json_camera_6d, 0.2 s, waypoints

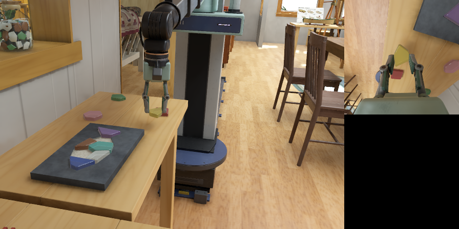R -48 -22 870, -4 93 36, -99 0 -11, 36. Camera 357, 4 -93 -36
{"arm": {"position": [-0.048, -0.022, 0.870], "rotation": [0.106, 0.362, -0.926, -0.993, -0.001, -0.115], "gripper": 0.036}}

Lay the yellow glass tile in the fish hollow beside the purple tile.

{"arm": {"position": [-0.068, -0.018, 0.845], "rotation": [-0.213, 0.345, -0.914, -0.976, -0.112, 0.186], "gripper": 0.023}}
